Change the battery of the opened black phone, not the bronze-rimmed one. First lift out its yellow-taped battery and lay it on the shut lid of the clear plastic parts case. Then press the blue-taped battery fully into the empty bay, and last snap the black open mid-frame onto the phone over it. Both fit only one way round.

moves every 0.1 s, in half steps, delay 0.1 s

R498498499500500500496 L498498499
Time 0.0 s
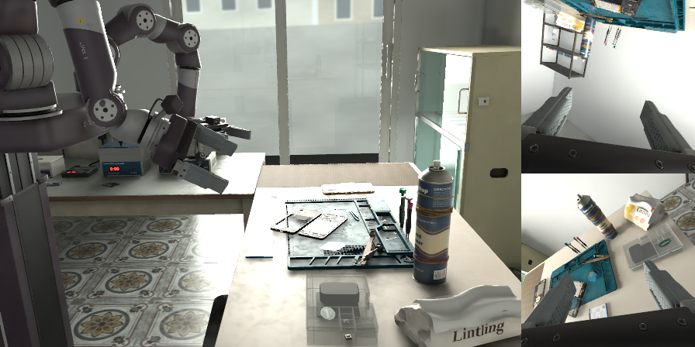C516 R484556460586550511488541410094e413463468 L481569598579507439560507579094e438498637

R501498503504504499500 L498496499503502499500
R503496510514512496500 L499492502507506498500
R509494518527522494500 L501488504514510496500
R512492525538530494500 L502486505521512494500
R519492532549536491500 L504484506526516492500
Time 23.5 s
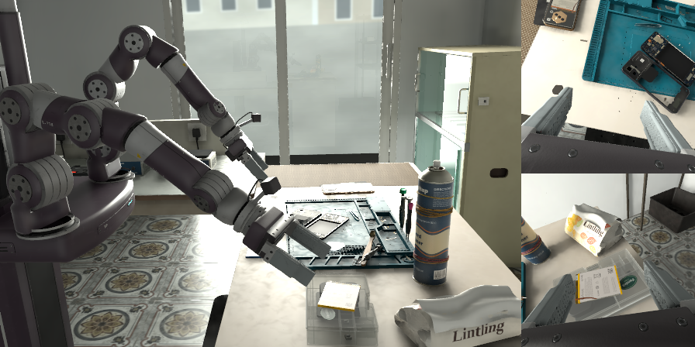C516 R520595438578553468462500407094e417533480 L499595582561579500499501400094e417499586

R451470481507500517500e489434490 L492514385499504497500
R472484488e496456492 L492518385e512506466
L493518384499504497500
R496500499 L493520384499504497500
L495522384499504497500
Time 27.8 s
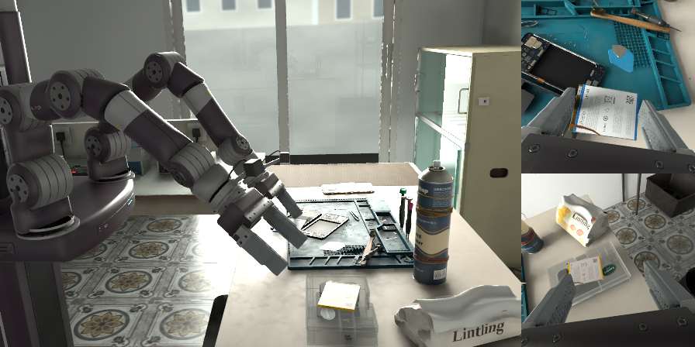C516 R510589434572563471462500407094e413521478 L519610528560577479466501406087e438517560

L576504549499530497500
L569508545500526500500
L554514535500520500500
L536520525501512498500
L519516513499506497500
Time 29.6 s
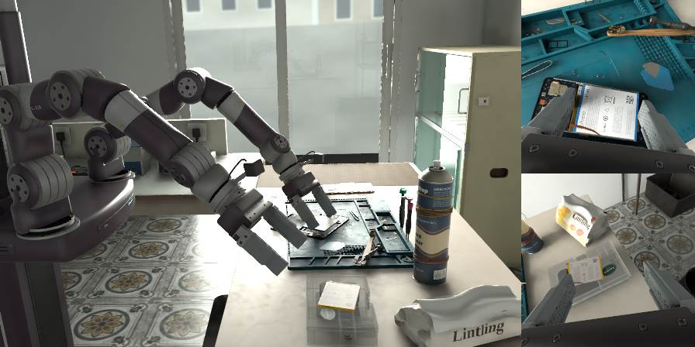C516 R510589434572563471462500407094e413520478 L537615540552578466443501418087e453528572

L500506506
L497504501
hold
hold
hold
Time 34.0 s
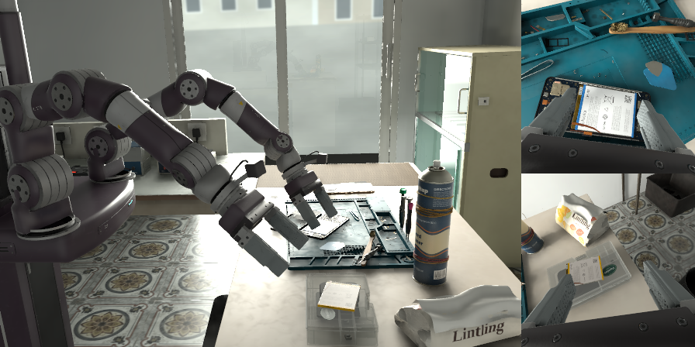C516 R511589434572563471462500407094e413521478 L538614541550580466443500418085e454529573

L467452571497498497500
L463470583497498497500
L464492581497498497500
L472512562
L482522540
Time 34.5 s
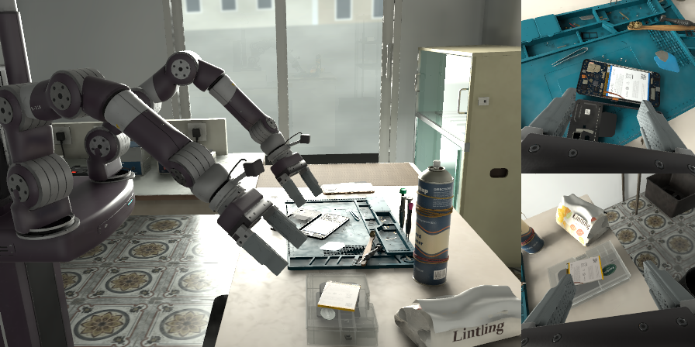C516 R510589434572563471462500407094e413520478 L530606557553577465445500417085e447517582

L489518520500500500500
L494508506
hold
hold
L499520504
L498538506
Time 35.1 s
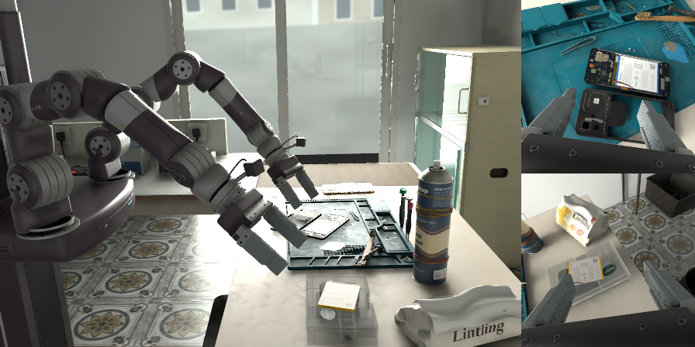C516 R510589434572563471462500407094e413520478 L528609563553577465445500417085e447517585

L498542506
L499530504
L497516501
hold
hold
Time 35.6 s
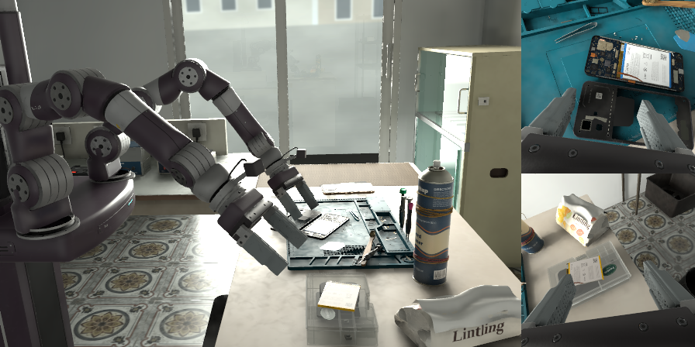C516 R510589434572563471462500407094e413520478 L528618563553577465445500417085e450522586

L497498501500500500487
hold
hold
hold
L500496500
L503486499
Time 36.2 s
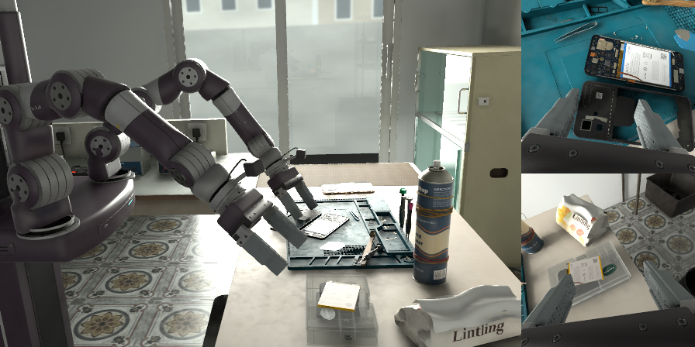C516 R510589434572563471462500407094e413520478 L528618563553577465445500417077e450522586

L506474496
L519468487
L535468478500502500500
L546480469500504500500
L550492466
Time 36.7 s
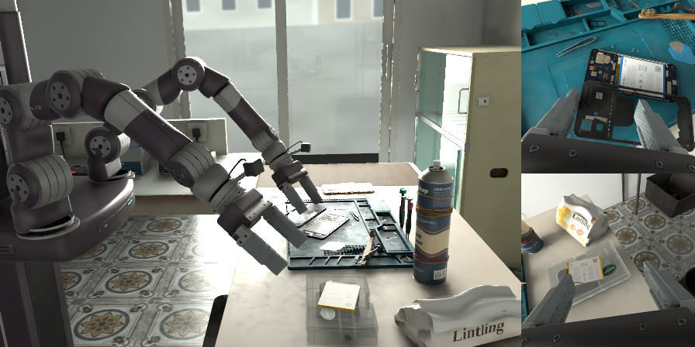C516 R510589434572563471462500407094e413520478 L532612561553577465444500417077e450521584

L541506474499502497500
L527512482
L513508492
hold
L497498501500500500500
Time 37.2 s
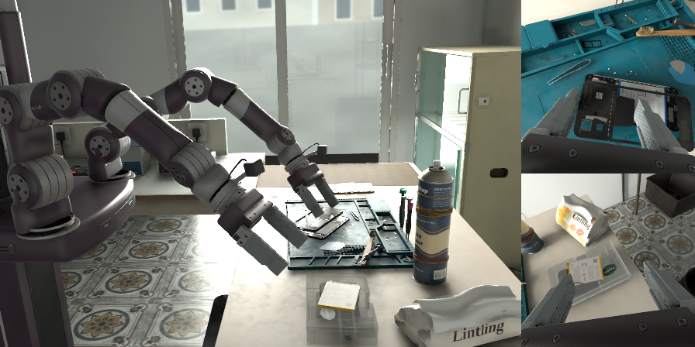C516 R510589434572563471462500407094e413520478 L542613555552577463443500418077e455529581

L497498501
hold
hold
L510502495501500504500
L523504489502500507500
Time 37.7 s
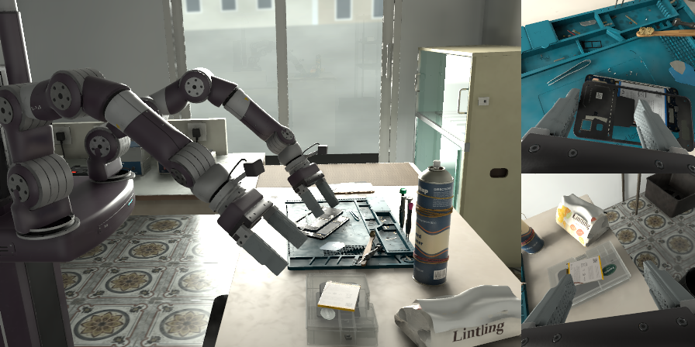C516 R510589434572563471462500407094e413520478 L542613555552577464443500418077e455529581

L525508489502500507500
L518510491500500506500
L508510496
L502508501
L497504501
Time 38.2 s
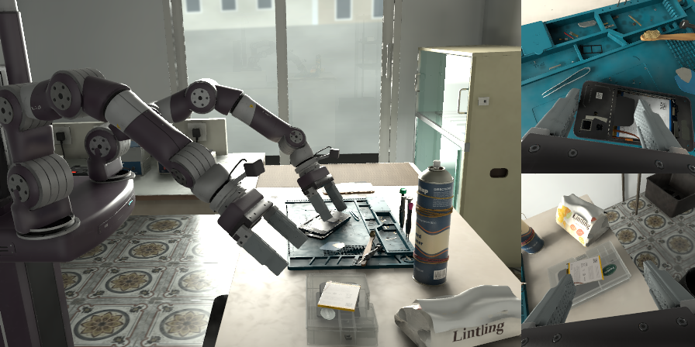C516 R511589434572563471462500407094e413520478 L547616553547580464443497418077e459536580

hold
hold
hold
L496498501
L492498499
L492500499499500496500
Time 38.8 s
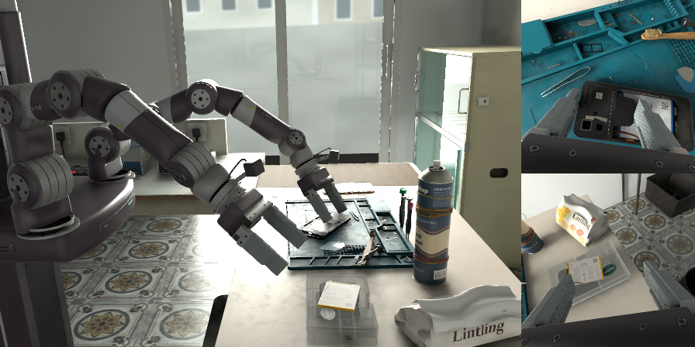C516 R510589434572563471462500407094e413520478 L547616553548580464443497418077e459536580

L494502500500500494500
L496502501498500493500
L497502501498500493500
hold
hold
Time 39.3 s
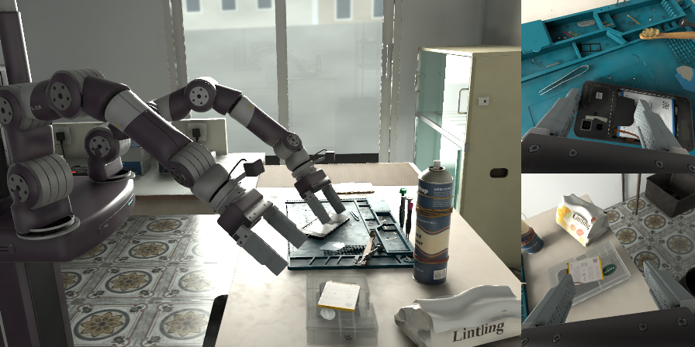C516 R510589434572563471462500407094e413520478 L546617552552577463443499418077e458535580

hold
L497502501500500500510
L497500501501500498508
hold
L497502501502500501500
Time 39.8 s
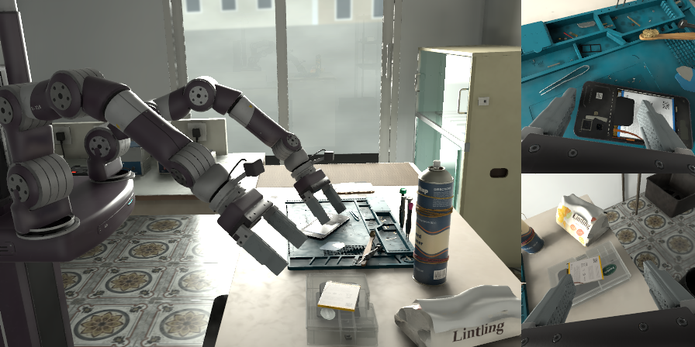C516 R510589434572563471462500407094e413520478 L546617552553577463443500418085e458535580

L497498501
L497490501
L499486502
L499488502
hold
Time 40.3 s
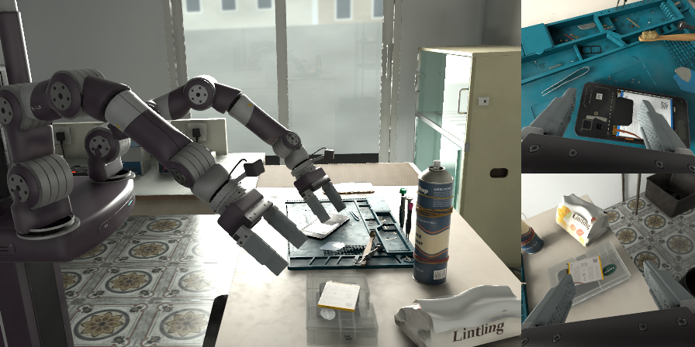C516 R510589434572563471462500407094e413520478 L546615553552577464443500418085e457534580

hold
L488494485500500500509
L476492466
L465492454
L464498452
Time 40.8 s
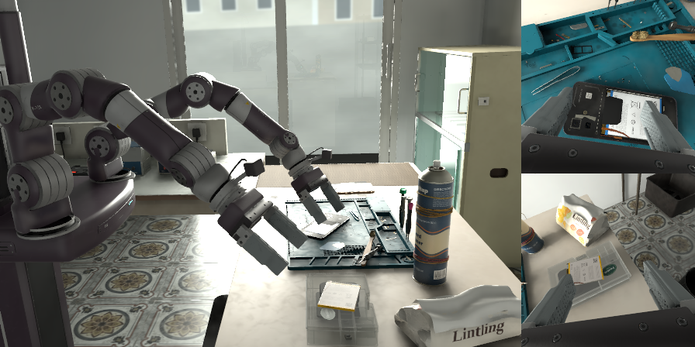C516 R510589434572563471462500407094e413520478 L543614548552577464443500418094e456532578

L468506457
L474510466
L483512482
L494514494
L497518501
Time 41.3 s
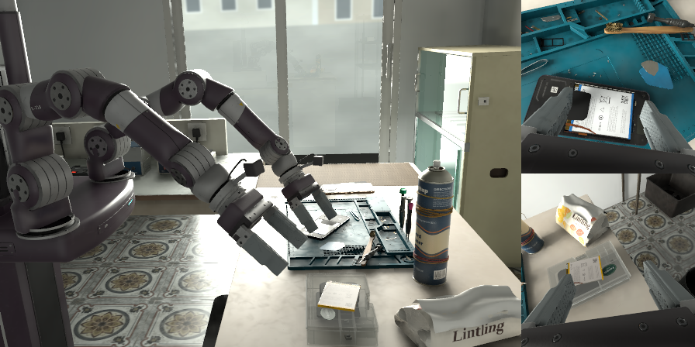C516 R510589434572563471462500407094e413520478 L537616539552577464443500418094e454529572

L499522502
hold
hold
L497522501
hold
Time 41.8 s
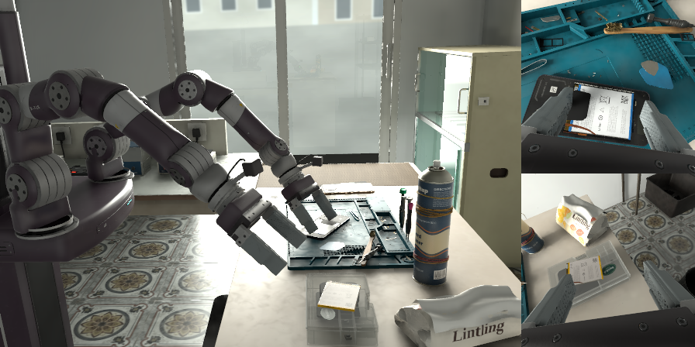C516 R510589434572563471462500407094e413521478 L537617539553576463443500418094e454530572

hold
L497510501501500503491
L501496504
L512490521
L525486538
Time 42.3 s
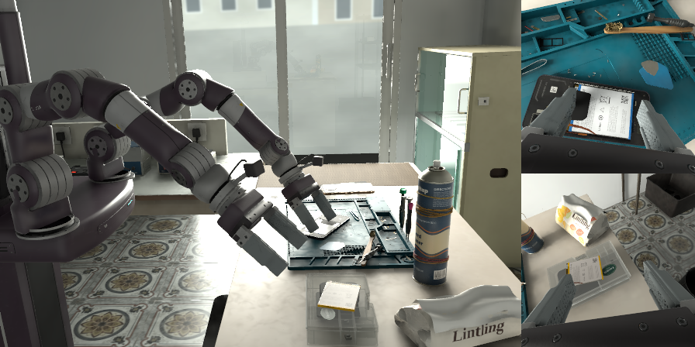C516 R511589434572563471462500407094e413521478 L537616539552577464443500418085e454529572

L531490551
L534500556
L527508545
L518512529
L508508513
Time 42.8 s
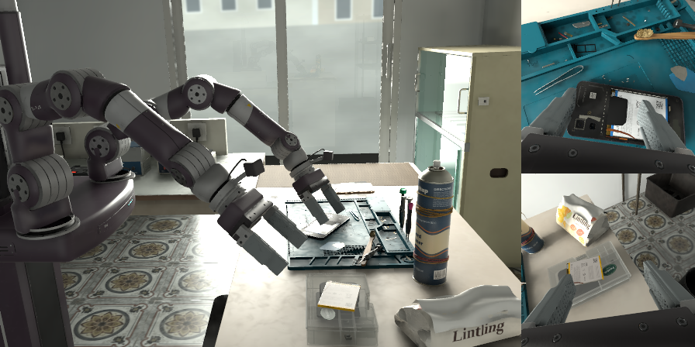C516 R510589434572563471462500407094e413520478 L545616551552577464443500418084e457533579

hold
L499502502
hold
L497502501500500500488
hold
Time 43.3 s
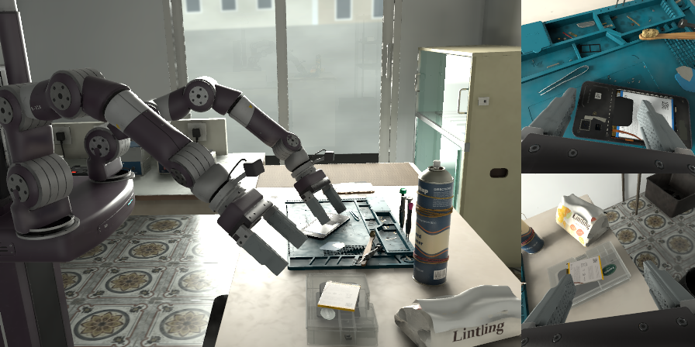C516 R510589434572563471462500407094e413520478 L546617552552577463443500418085e458535580

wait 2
L497500501
L497496501501500498496
L497492501
hold
L498494499500500500500
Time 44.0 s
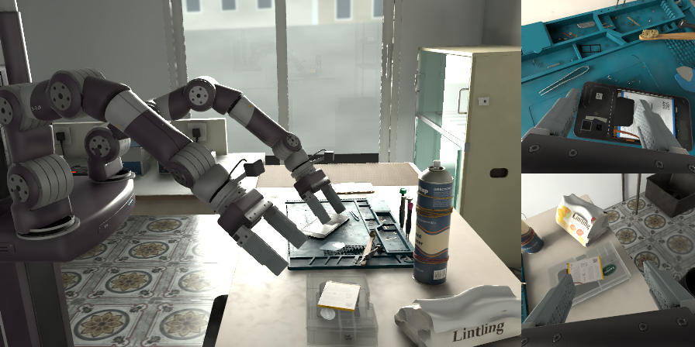C516 R510589434572563471462500407094e413520478 L546617552553577463443500418077e458534580

hold
hold
hold
hold
L497496501500500500512
L497494501
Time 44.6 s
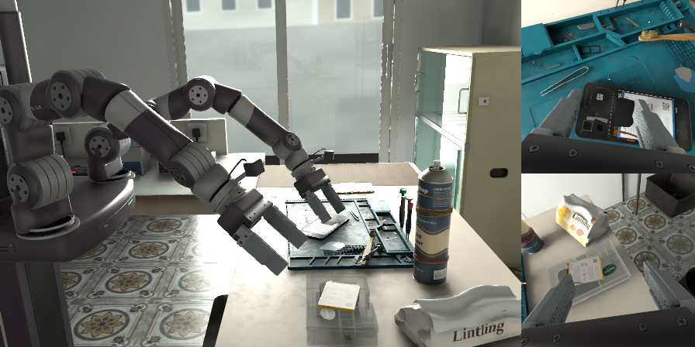C516 R510589434572563471462500407094e413520478 L546616552553577464443500418073e458534580

L498494499
L501496498
L501504498
L498510499
L497508501
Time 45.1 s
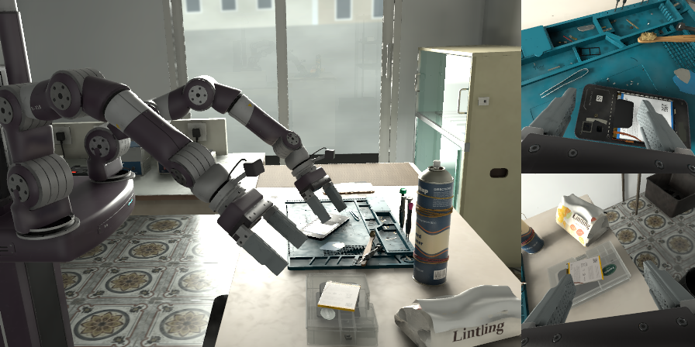C516 R510589434572563471462500407094e413520478 L546616552553577464443500418085e458534580

hold
hold
L497500501500500500488
hold
hold
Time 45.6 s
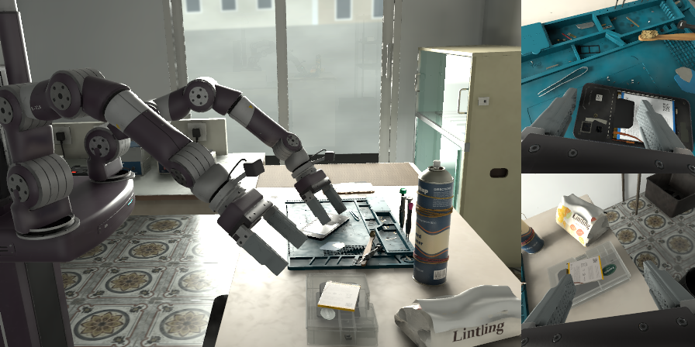C516 R510589434572563471462500407094e413520478 L546617552552577463443500418077e458535580

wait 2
L497500501500500500496
L497498501
L497494501
L497492501
L499488502
L497488501
hold
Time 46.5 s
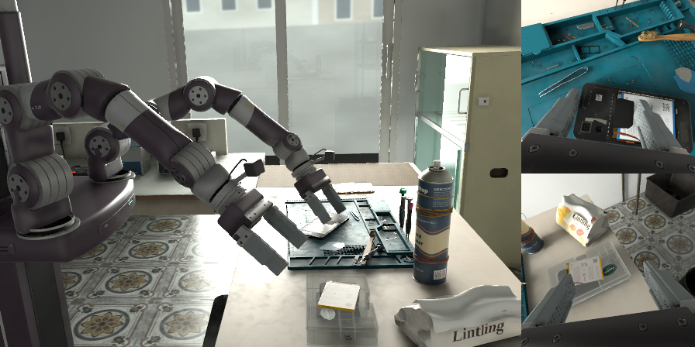C516 R510589434572563471462500407094e413520478 L546616552552577464443500418077e458534580

L497496501
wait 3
L497500501
L497504501
L497506501
L497506501
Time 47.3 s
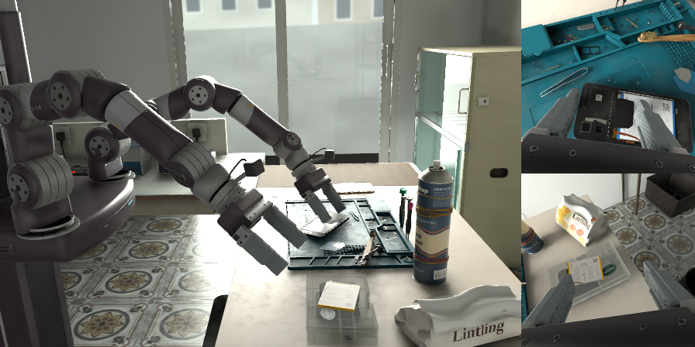C516 R510589434572563471462500407094e413520478 L546616552552577464443500418077e458534580

hold
hold
L497500501500500500511
L497498501
hold
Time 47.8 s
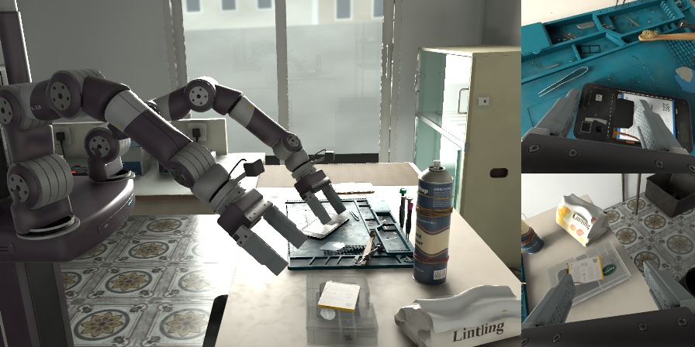C516 R510589434572563471462500407094e413520478 L546617552553577463443500418077e458535580

hold
L495492502
L492484504
L485468506
L475454506
